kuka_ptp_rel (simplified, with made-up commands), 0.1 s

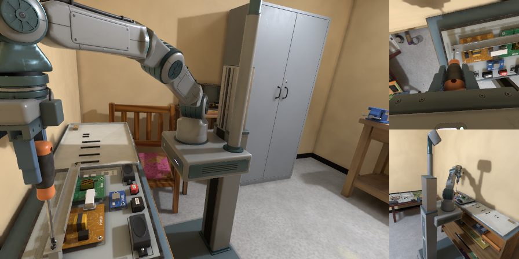R joints -53 57 -26 34 22 93 -135, 536 485 230, -4 -1 -100, -11 -99 2, 31. Torso joints 527. Base. Camera 434 863 417, -39 -87 -30, -92 38 9

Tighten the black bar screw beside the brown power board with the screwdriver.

PTP_REL {A1 0.79, A2 0.92, A3 1.90, A4 -1.87, A5 -1.38, A6 0.82, A7 -9.02}
GRIP(21.9)
